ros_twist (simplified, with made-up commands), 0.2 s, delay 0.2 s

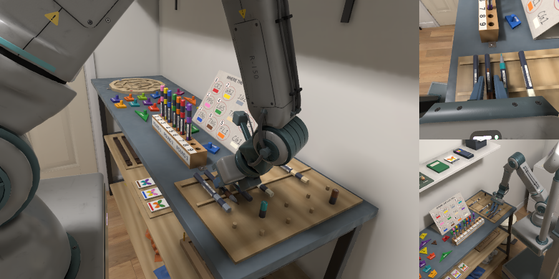R 425 185 41, -12 62 -77, 98 19 1, 21. Base. Camera 202 -280 391, 33 84 -43, 94 -33 7

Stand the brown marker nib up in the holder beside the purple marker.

twist: {linear: {x: 0.000, y: 0.001, z: -0.017}, angular: {x: 0.00, y: 0.00, z: 0.00}}
gripper: {position: 0.021}
cmd_vel: {linear: {x: 0.000, y: 0.000}, angular: {z: 0.00}}
